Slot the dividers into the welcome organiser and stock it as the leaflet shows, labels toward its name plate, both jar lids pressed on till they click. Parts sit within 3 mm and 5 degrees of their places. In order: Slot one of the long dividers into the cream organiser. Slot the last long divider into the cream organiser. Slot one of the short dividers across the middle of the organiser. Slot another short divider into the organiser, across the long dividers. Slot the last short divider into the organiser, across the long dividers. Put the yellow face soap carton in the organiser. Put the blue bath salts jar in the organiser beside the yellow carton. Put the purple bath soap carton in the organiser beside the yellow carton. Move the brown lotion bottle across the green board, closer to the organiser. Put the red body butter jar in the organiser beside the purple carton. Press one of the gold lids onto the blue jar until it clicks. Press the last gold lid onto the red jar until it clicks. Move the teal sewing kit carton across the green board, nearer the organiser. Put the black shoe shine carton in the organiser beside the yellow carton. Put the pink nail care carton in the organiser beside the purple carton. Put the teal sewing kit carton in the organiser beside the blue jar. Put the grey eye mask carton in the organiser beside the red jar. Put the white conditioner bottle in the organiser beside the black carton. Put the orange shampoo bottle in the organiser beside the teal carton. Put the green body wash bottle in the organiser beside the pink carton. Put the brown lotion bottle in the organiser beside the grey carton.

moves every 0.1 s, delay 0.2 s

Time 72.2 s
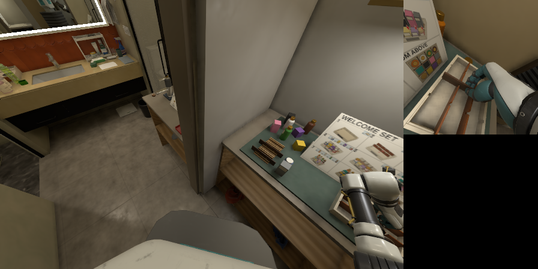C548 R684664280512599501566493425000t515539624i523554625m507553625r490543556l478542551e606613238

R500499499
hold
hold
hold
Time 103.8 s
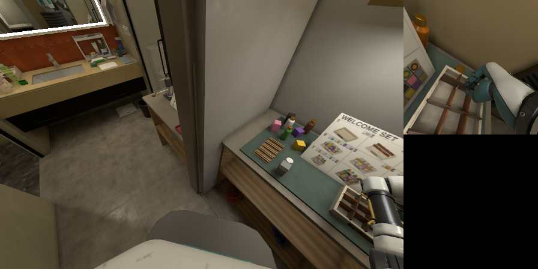C548 R692661270508600496558492419000t515538624i525552625m506554625r490543555l478542551e611607240

Rt503512496i497493497m500494496
hold
hold
hold
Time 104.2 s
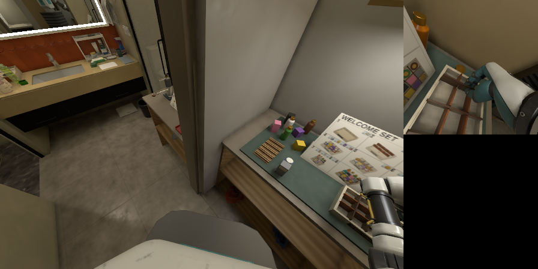C548 R692661270508600496558492419000t515538624i524552625m506553625r490543555l478542551e611607240

R498497500501500500500
R498497501502500500500
R498497500
hold
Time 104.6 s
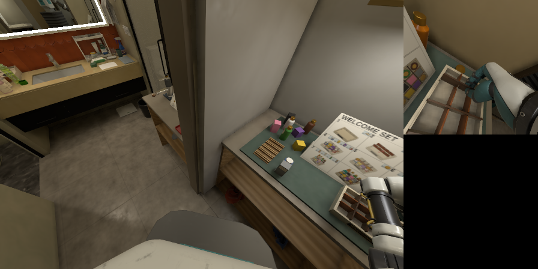C548 R692661270508600496559492419000t515538624i523552625m507553624r490543555l478542551e611607239

hold
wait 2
R498498500501500500500
R498500499
R498502499501499500500
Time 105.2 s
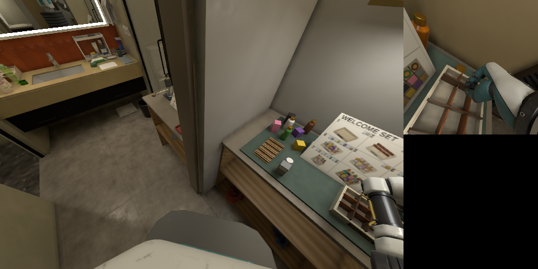C548 R692661270508600498558494419000t515538624i523552625m507553624r490543555l478542551e612607238

R498503499
hold
R498501499
R498501500499500501500m499495498
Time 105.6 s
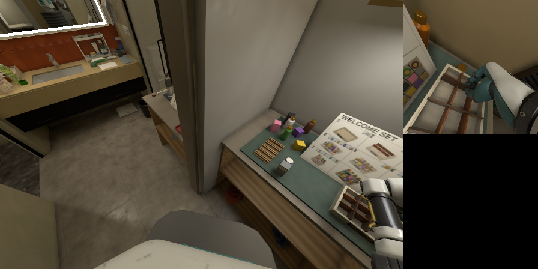C548 R692662270508600499559495420000t515538624i523552625m507553624r490543555l478542551e611607238

R499501500499500502500
R499501501498500502500
R499501500
hold
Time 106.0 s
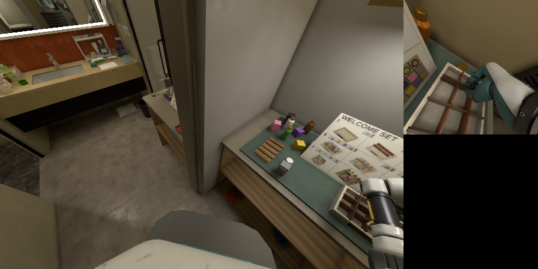C548 R692663270506600498559495420000t515538624i523552625m506553624r490543555l478542551e611607239

hold
hold
R499493499
R499487499
R499483499
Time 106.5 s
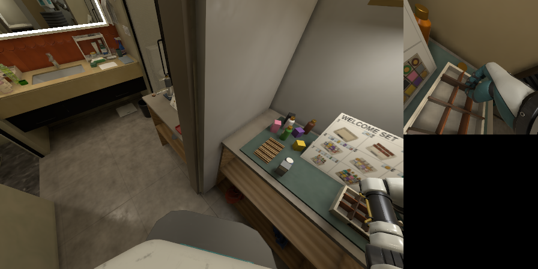C548 R692663270505600497559494420000t515538624i523552625m506553624r490543555l478542551e611607241

R498484499
R498489500
Rt501512496i499494498
hold
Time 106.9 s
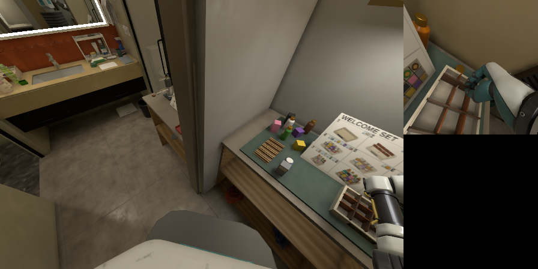C548 R692658270505600497559494420000t515538624i523552625m506553624r490543555l478542551e612606239

hold
R499498499501500499500
R499499498501499497500
hold
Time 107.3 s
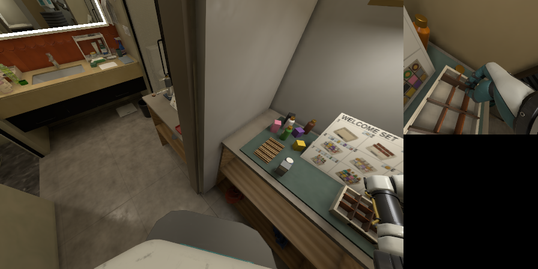C548 R692658270505600497559494420000t515538624i524552626m506553624r490543555l478542551e612606239

R498500499
R498500499
R498501500
R498502500
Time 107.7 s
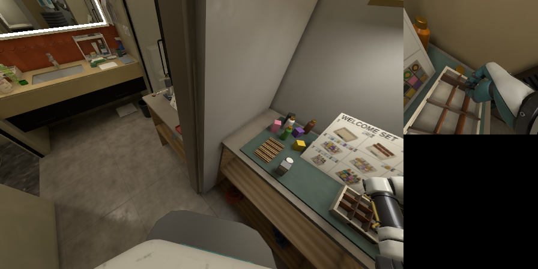C548 R692659270508600498560493420000t515538624i524552626m506553624r490543555l478542551e612606237

R498502500
hold
hold
hold
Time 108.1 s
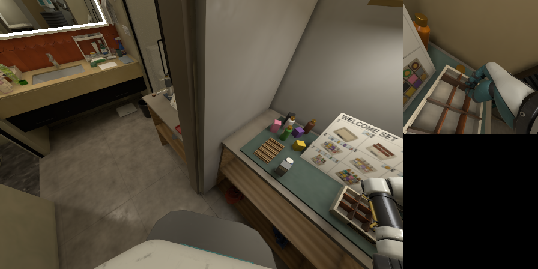C548 R692660270508600498560493420000t515538624i524552626m506553624r490543555l478542551e612607237

R499499500
R499500500499500501500
R499501500498500502500
R499502500
R499502500
R500501500
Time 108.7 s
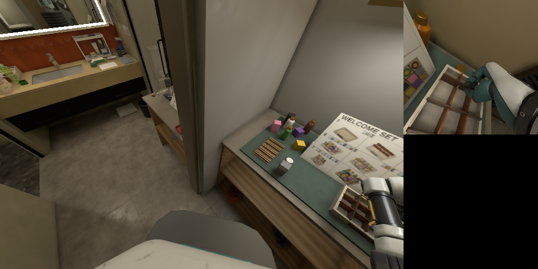C548 R692661270506600496560493420000t515538624i524552626m506553624r490543555l478542551e611607240

R499501500501500499500
R499501499
R498501499501500498500
R498501499502500498500
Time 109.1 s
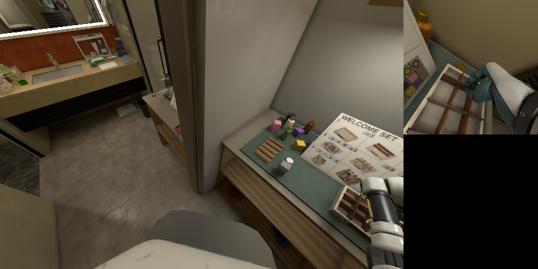C548 R693663270506600496560493420000t515538624i524552626m506553624r490543555l478542551e611607240

R497501499
R498500499
hold
hold
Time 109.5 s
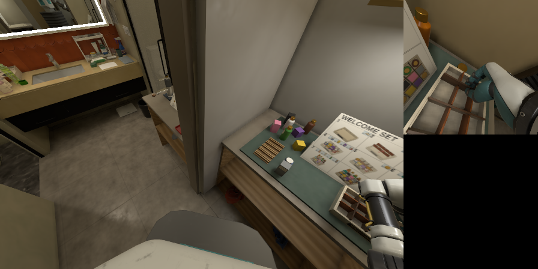C548 R692664270508600498560494420000t515538624i524552626m506553624r490543555l478542551e611608239

hold
R498498500499499499500
R498499500
hold
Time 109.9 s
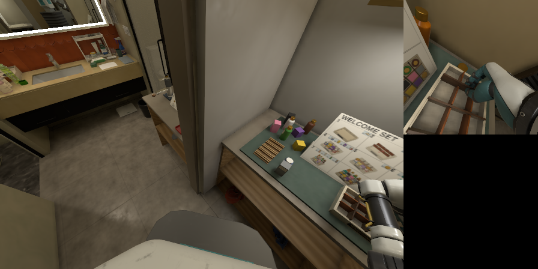C548 R692664270508600498560494420000t515538624i524552626m506553624r490543555l478542551e611608239

R497499500
R497499499
hold
R499498498
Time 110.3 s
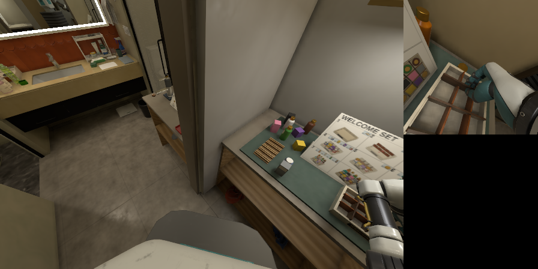C548 R692664270509600498561493421000t515538624i524552626m506553624r490543555l478542551e610609239

R500498499
hold
R499499500
R498499500
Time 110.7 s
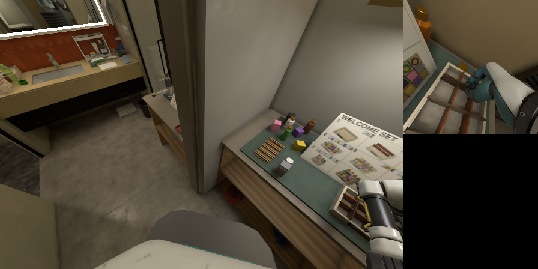C548 R692665270509600497560493421000t515538624i524552626m506553624r490543555l478542551e610609239

hold
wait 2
R498499500
R498501500499500499500
R498503500
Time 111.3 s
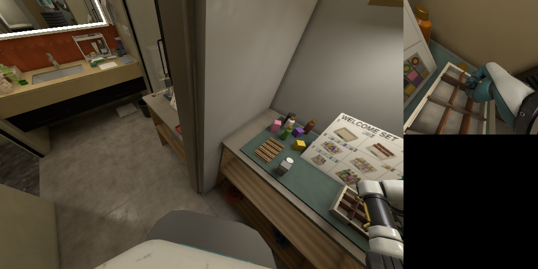C548 R692665270509600498560493421000t515538624i524552626m506553624r490543555l478542551e610609239

R499504500
R499504499
R498504500
R498504500
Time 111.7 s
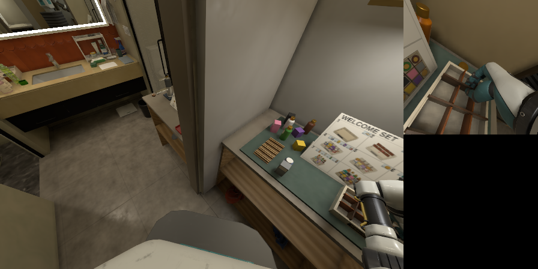C548 R692667270510599497560491421000t515538624i524552626m506553624r490543555l478542551e609609241

hold
hold
hold
Rt500506498i499496499m500497499
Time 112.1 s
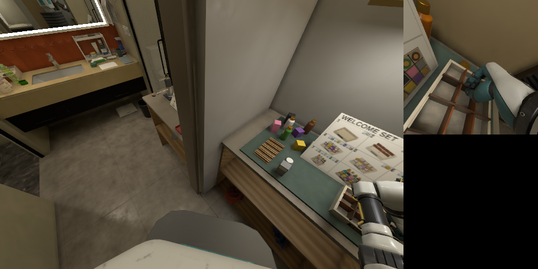C548 R692669270510599497560491421000t515538624i524552626m506553624r490543555l478542551e609610242

Rt500501500i500499500m500499500
Rt500498500i500502500m500502500
Rt500496500i500506500m500504500
Rt500494500i501511500m500507500r500499502l500499501
Rt500494500i500509499m500506500r500498504l500498504
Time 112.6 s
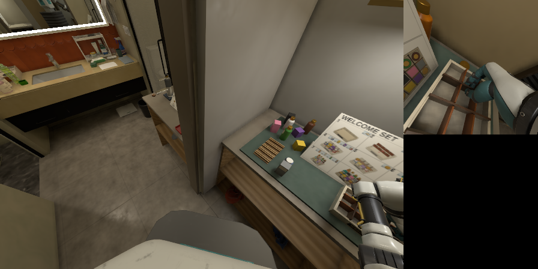C548 R692669270510599497560491421004t515536624i524555626m506556625r490543555l478542551e609610242

Rt500498500i499504499m500504500r500497504l501497504
Rr500500505l501499505
Rr500500503
Rr500500502l501500503
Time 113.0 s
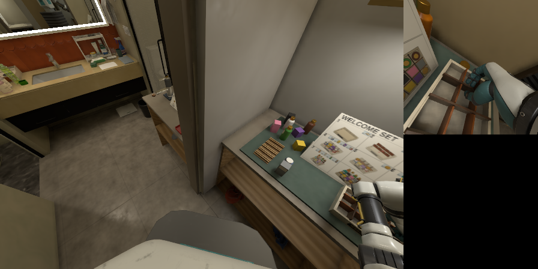C548 R692669270510599497560491421016t515532624i523563625m506562625r490540560l478539555e609610241

Rr500500502l501499502
Rt500499500r500500502l500500502
R499494499r500500502
R499485499r500500502l500500501
R496476504500497500500
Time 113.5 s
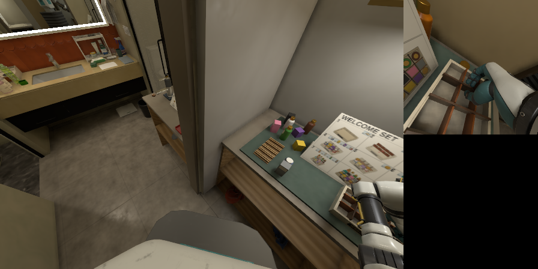C548 R692669270510599497560491421016t515531624i523563625m506562625r490541564l479539559e608610241

R491472513500490501500
R486475523499483502500
R481483532499477503500
R479490537499473503500
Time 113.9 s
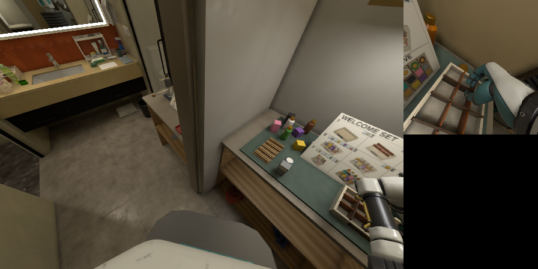C548 R689660275509600497569492428016t515531624i523563625m506562625r490541565l479539559e610609235

R478494539499472503500
R478495539498472503500
R477494540498472503500
R476493541498471502500
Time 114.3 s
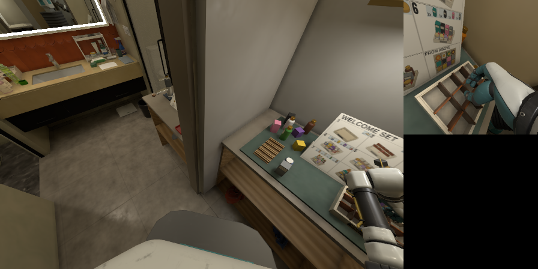C548 R682657288506600498589494454016t515531624i523563625m506562625r490541565l479539559e609611234

R476493541497472502500
R475493542497472502500
R474492544497472501500
R474492544497472501500
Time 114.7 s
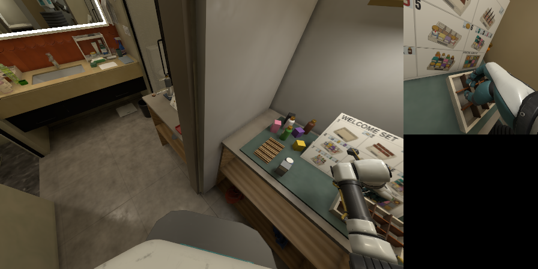C548 R673655304504600496600496492016t515531624i523563625m506562625r490541565l479539559e605615238

R473492544497472501500
R474491543497472500500
R472491544497472500500
R473490544497472500500
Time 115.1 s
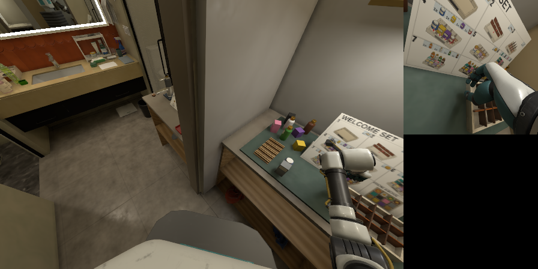C548 R663653321505600493595498531016t515531624i523563625m506562625r490541565l479539559e599618246

R472490544497472499500
R475491539497475499500
R479492531498480499500
R486494520499487499500
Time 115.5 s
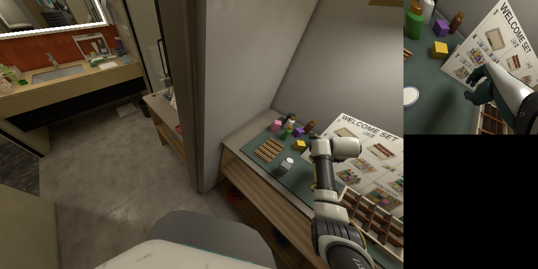C548 R653649339509599490577499564016t515531624i523563625m506562625r490541565l479539559e593618257

R493496509
hold
R499498499500500500500
hold
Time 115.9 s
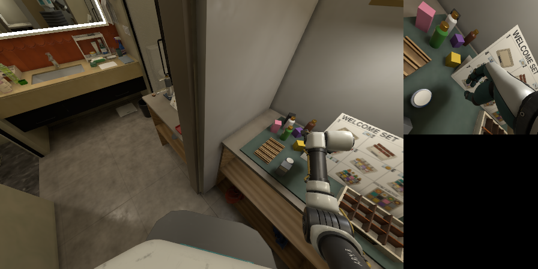C548 R648648346511599490566500575016t515531624i523563625m506562625r490541565l479539559e589617263

R499498499
hold
B505501500
B513502501
B523503501
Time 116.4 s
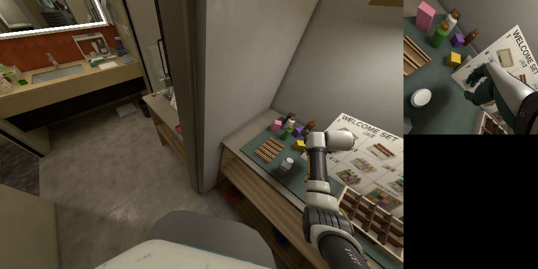C548 R648648346511599490566500575016t515531624i523563625m506562625r490541565l479539559e589617264

B532504502
B538505502
B541506503
B542507503
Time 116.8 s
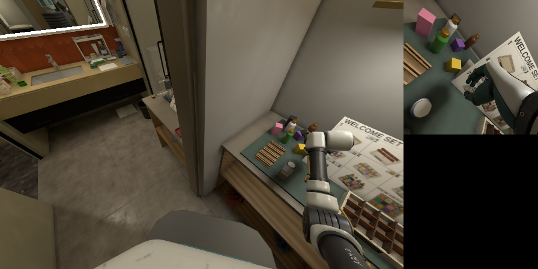C548 R649648347511599490566500575016t515531624i523563625m506562625r490541565l479539559e589617268

B538506502
B532505502
B525503502
B515502501
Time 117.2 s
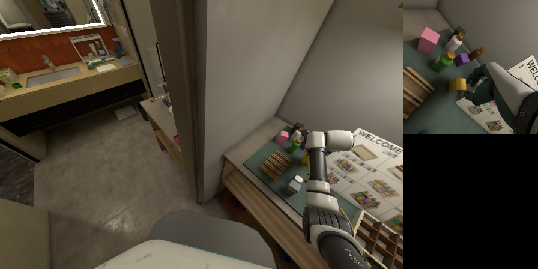C549 R648648346511599490566500575016t515531624i523563625m506562625r490541565l479539559e589617262

hold
hold
hold
hold
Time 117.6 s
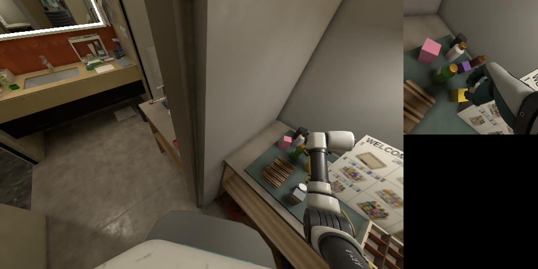C549 R648648345511599490566500575016t515531624i523563625m506562625r490541565l479539559e589617261

hold
hold
hold
hold
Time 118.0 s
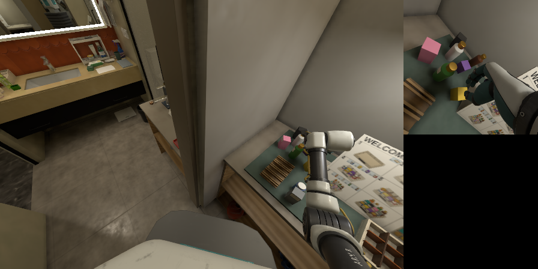C548 R649648346511599490566500575016t515531624i523563625m506562625r490541565l479539559e589617264

hold
R498499502500495500500t500491500i500509500m500510500
R498501505500488500500t500480500i500520500m500521500
R499505504500482501500
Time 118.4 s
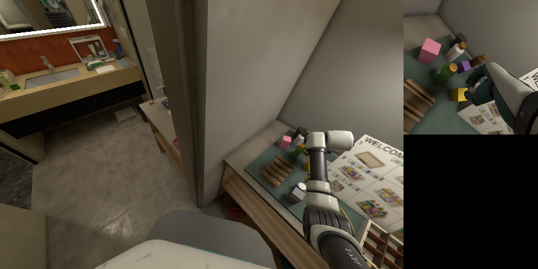C548 R648648346511599490566500575016t515531624i523563625m506562625r490541565l479539559e589617263

R502508500500478500500t500489500m500511500
R507512492500477500500
R510514485500477499500
R511513482501481499500
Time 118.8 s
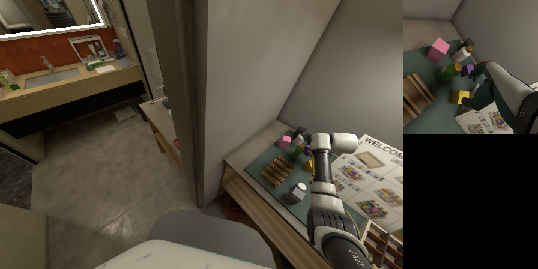C548 R649651347513599493544501590056t515512624i523582625m506582625r490541565l479539559e594616260

R509511484501486499500
R505506490
R501501496500497500500
hold
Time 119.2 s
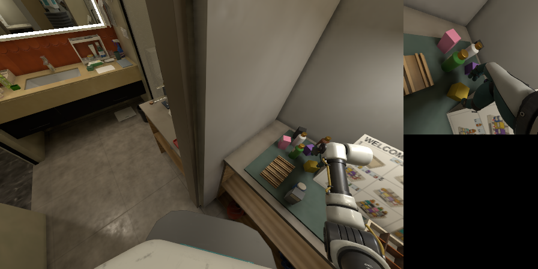C548 R653656342516599496523500597057t515511624i523583625m506583625r490541565l479539559e599615253

R499498499500500500500
R499498499
R499503499
R498510499
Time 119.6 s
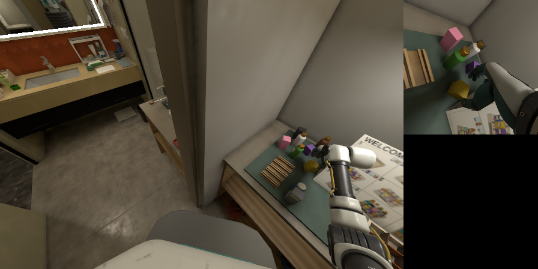C548 R654657341516599497521500598057t515511624i523583625m506583625r490541565l479539559e600615252

R498516499
R498517499
R498513499
hold
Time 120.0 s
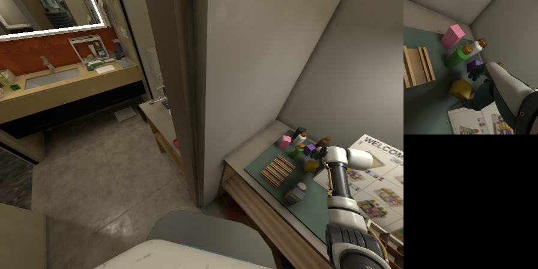C548 R654661341516599496521500598057t515511624i523583625m506583625r490541565l479539559e598616252

R499500499
hold
hold
Rt500506500i500495500m500495500
hold
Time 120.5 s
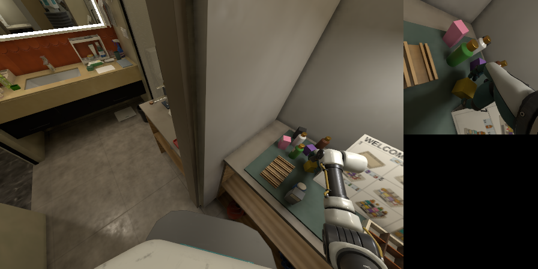C548 R654665341516599497521500598057t515511624i523583625m506583625r490541565l479539559e597616253

Rt500506500i500495500m500495500
Rt500504500i500495500m500495500
Rt500504500m500495500
Rt500503500i500496500m500496500
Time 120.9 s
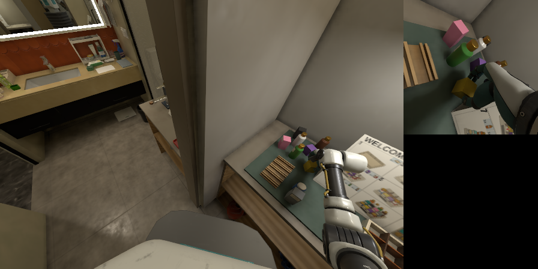C548 R654665341516599497521500598044t515518624i523576625m506576625r490541565l479539559e597616253

Rt500499500i500501500m500501500
Rt501504500i500499500m500499500l500500499
Rt501508499i500497500m500497499r500500497l501500497
Rm500496499
Rt500508499i500495500m500495499r500500497l501501497
Ri500495499r500500497l501501497
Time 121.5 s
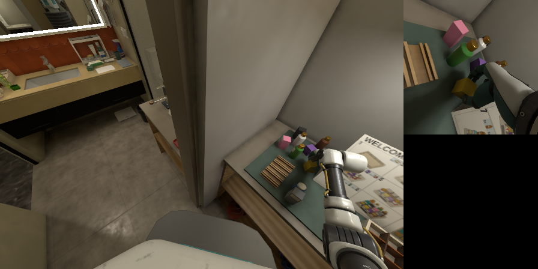C548 R654665341516599497521500598040t515520624i523575625m506575625r490541565l479539558e597616253

Rm500495499
Rt501508499r500500497l500500498
hold
R499497499r500501497l500500498
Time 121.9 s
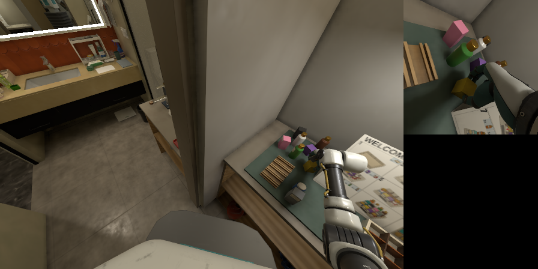C548 R654665341516599497521500598039t515520624i524574625m506574625r490541560l479540554e597616253

R499490499
R498481499500501500500
R495470501500503500500r500501498l500501499
R491462502500507500500
R483460503500515500500
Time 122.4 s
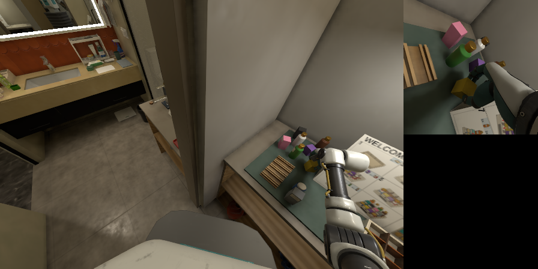C548 R653662341516599496521500598039t515519624i524574625m506574625r490541557l479540552e598616252

R475464501500523500500
R471475493499527500500r499501500l500501500
R473486484499526500500
R478495480499522501500
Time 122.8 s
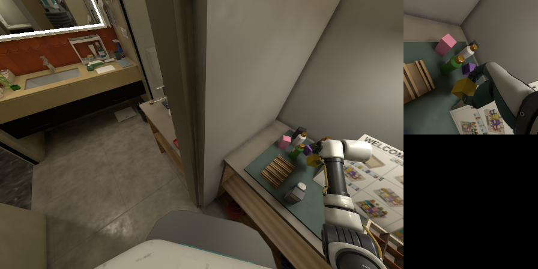C548 R646647342514599493543500590039t515519624i524574625m506574625r490542556l478541551e594619254

R484499482500516501500
R491499489500509501500
hold
hold
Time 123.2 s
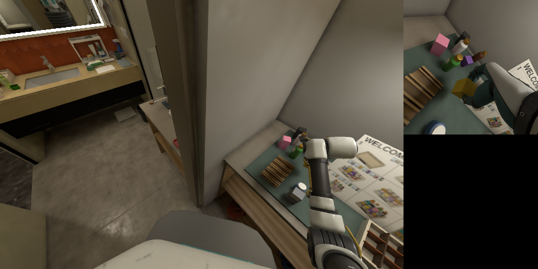C548 R640645335511599490565501576039t515519624i524574625m506574625r490543556l478542551e590622251

hold
hold
B500500499
B500500493
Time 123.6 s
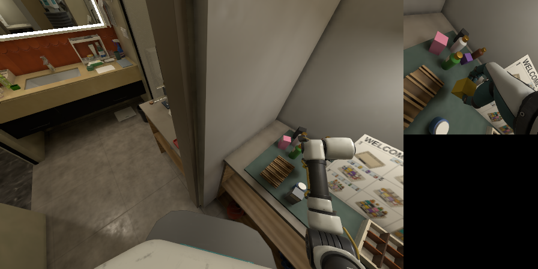C548 R638645334510599489567501574039t515519624i524574625m506574625r490543556l478542551e589623251

B500500480
B500500465
B500500452
B499500441
